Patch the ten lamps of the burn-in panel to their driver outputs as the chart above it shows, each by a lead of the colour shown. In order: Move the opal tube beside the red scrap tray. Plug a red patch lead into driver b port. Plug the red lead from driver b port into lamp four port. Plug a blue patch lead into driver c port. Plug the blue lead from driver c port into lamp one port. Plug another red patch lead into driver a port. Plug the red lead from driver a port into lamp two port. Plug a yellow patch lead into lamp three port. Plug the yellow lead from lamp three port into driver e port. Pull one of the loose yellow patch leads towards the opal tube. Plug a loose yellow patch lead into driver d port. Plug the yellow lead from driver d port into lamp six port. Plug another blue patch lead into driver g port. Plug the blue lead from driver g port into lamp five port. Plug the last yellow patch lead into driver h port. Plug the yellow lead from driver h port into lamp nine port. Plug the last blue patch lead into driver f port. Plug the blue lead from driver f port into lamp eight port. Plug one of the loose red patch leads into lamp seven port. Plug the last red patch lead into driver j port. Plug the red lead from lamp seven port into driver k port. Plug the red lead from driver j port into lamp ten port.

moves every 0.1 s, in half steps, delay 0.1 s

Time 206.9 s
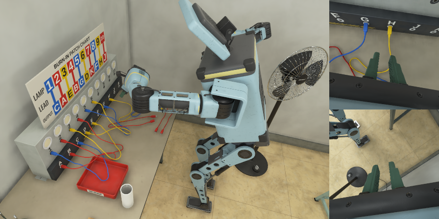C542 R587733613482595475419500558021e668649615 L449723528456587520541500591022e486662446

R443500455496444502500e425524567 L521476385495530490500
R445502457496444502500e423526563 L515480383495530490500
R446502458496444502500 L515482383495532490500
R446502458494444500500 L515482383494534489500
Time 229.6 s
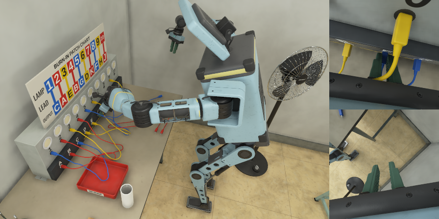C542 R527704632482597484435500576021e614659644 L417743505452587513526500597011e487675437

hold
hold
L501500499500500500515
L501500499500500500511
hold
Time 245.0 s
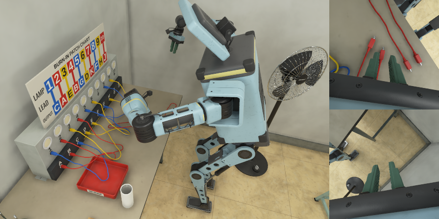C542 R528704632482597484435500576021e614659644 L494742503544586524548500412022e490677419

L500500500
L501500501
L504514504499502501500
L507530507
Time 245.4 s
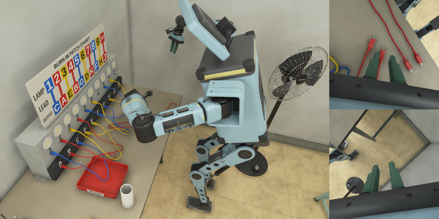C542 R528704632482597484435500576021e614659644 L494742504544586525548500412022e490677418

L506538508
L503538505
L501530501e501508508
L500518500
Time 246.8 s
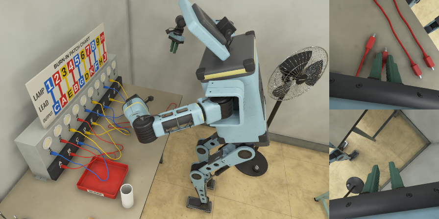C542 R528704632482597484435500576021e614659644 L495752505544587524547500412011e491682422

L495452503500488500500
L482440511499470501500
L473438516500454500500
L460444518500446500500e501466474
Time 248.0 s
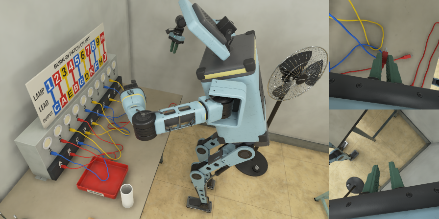C542 R528704632482597484435500576021e614658644 L472728514505587549599500490011e490668414

L447482515501442501500
L448482513500442500500
L448480513500442500500
L447482515499442501500
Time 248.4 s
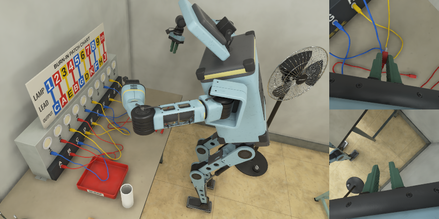C542 R528704632482597484435500576021e614659644 L460724517484587547595500532011e489664418

L446482513499444501500
L446482513500444500500e492484546
L443484513500442500500e493484553
L439486515499444501500e494490561
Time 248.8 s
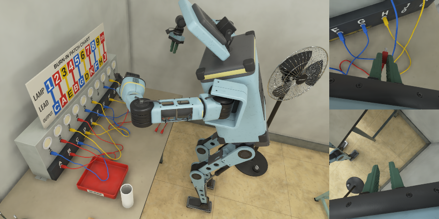C542 R528704632482597484435500576021e614659644 L448720520466587536572500569011e487661427

L436490515500446503500e496496565
L440496514501452501500
L446498513500460500500
L455504511499476501500
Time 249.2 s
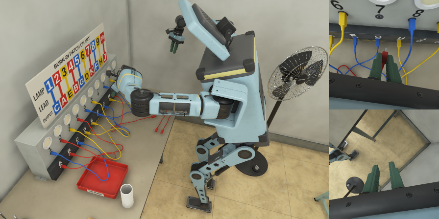C542 R528704632482597484435500576021e614659644 L435718523454587520539500592011e486660441

L467506511499490501500
L480504504
hold
L500500500501500501500
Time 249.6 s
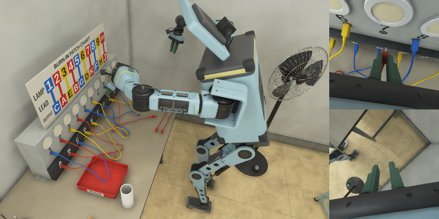C542 R528704632482597484435500576021e614659644 L427719525452587513528501596011e486662449

hold
hold
L490502494501498501500
L478504491
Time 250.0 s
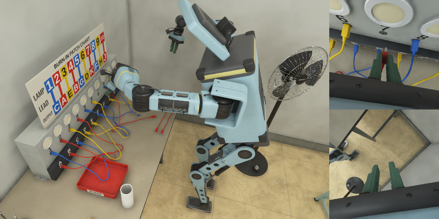C542 R528704632482597484435500576021e614659644 L427719525451586514528500596011e486662448

L474504493501498501500
L477502499
L480500501500500503500
L485498505
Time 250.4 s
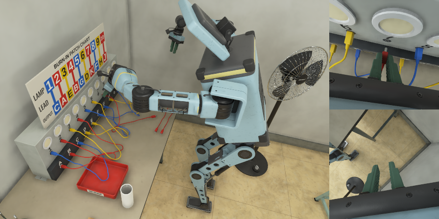C542 R528704632482597484435500576021e614659644 L422720523451586514527500596011e486663449

L486498507
L485500505
L483500504
L486500507
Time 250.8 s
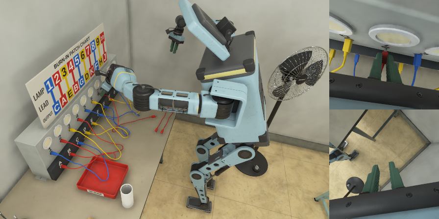C542 R528704632482597484435500576021e614659644 L419720524450585514526500596011e487664452

L483500507
L483500507
L486500507
hold
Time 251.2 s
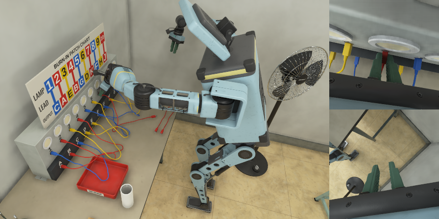C542 R528704632482597484435500576021e614659644 L417720525451586513526500596011e487664455

L490500505
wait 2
L497500503e500492494
L504500501
L507500501
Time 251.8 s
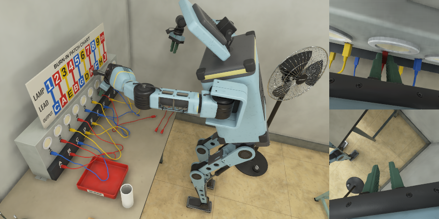C542 R528704632482597484435500576021e614659644 L417720525450586513526500596011e487664455

hold
hold
L503498500500500500500
hold
hold
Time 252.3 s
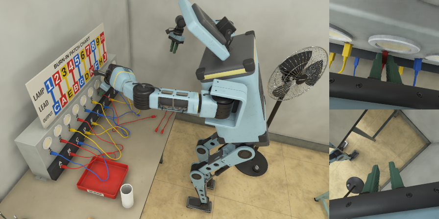C542 R528704632482597484435500576021e614659644 L417720525449585514527500596011e487663454

L503498500
L500500500
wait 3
R498502496 L501500499500500500515
R496506475499498501500 L501500499500500500511
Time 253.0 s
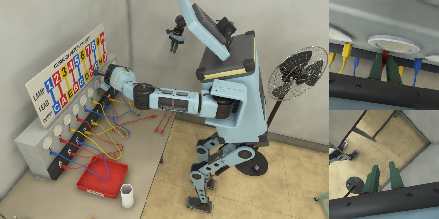C542 R528704632482597484435500576021e614659644 L417720525449585514527500596011e487664454

R491512447499496501500 L504496498
R483518416499494501500 L521484494501500499500
R478524392497492503500 L540470488
R477526381496490504500 L558456471500506497500
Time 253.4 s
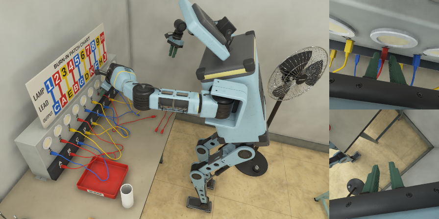C542 R525708618482597483432500573021e611659644 L420717524450585515527499596022e487663451

R480526381496490504500 L569450452498514496500
R480524381495490506500e440504498 L562460427498522493500e503468391
R478524379493488505500e432504496 L549480405497526492500
R477524381493488505500e419510489 L542492395495530490500
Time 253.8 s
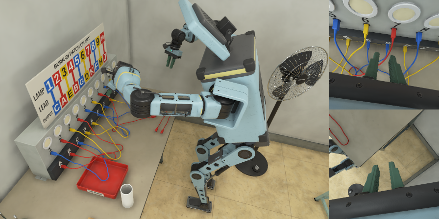C542 R521713591479595478426500568021e600661644 L434708511454587519538500592022e486656433

R477528381493488505500e413514484 L536498396495534488500
R479526382493488505500 L536500396494536489500
R480524381493488505500 L536494396495536490500
R480526381493486505500 L537498394494536489500
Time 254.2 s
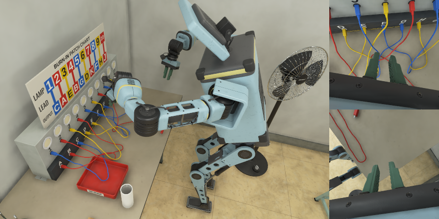C542 R517718568479594472421500562021e581664640 L441707491464590525557500582022e492655408

R478526379495486506500 L536498396492536491500
R480526381493488505500e406526444 L536498396491536492500e553498422
R480526381493488505500e410524436 L537498394491536492500e556496427
R479526382493488505500e416528429 L536496393493536493500
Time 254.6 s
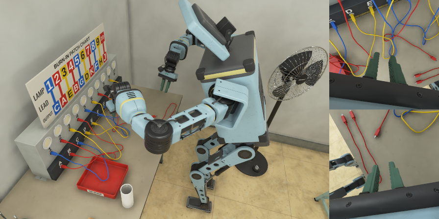C542 R512725539479591465415500552021e559670629 L451707466478593528579500561022e503656389

R479526382493488505500 L534496392493536493500
R479524382493488505500 L534494392491532495500
R481526382495490503500 L535496394491530495500
R480528384495490503500e443530407 L531498405493524496500
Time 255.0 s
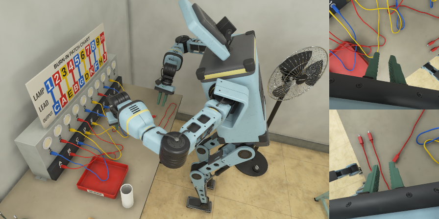C542 R508730512480589459410500544021e542677612 L459705442489596526592500539022e517657375

R479530388495490503500e452526407 L526498419496518496500
R483536405495492503500e468530418 L519498442497512497500
R486542429 L510498461497508500500
R490542460499498501500 L506498481
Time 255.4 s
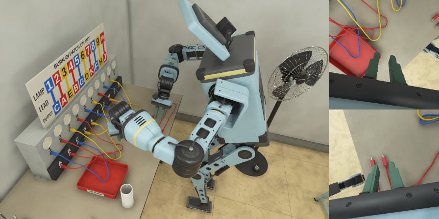C542 R505738489481587454408501538021e531683591 L464705426494597525596499527022e528658367

R495536485
R497520497
hold
hold
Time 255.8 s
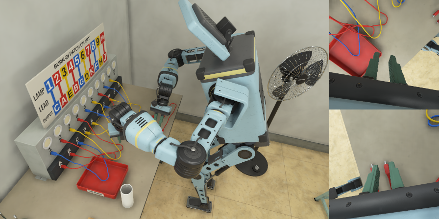C542 R504744485481587454407500538021e531688585 L465705425494597524597500526022e530658366

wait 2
R500516506500498500500
R501532511500496500500
R499536510500494500500
R500532506
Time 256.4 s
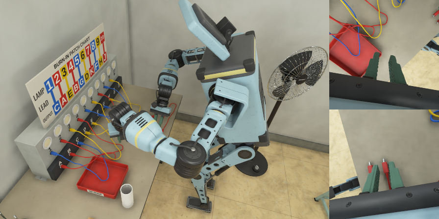C542 R504748486482587453407500536021e532690586 L465705425494597524597500526022e530658366

R500526503
R499516501
hold
R500502500
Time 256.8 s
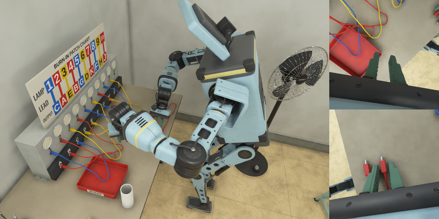C542 R504753487483587453406500535021e533693586 L465705425494597524597500526022e529658366

hold
hold
R500500500500500500478
hold
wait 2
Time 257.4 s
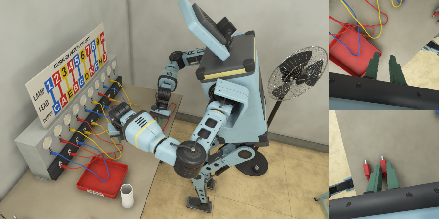C542 R504753487483587453406500535011e533693586 L465705425494597524597500526022e529658366

hold
hold
R500476503500502500500
R496450507500508500500e492470512
R482430524500520500500
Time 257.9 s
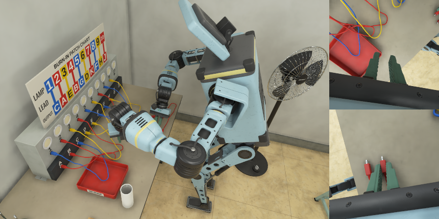C542 R503749487482586453407500536010e533692587 L465705425494597524597500526022e529658366

R469426544500530500500
R456442565500538500500
R448462577500542500500
R446478583499546501500
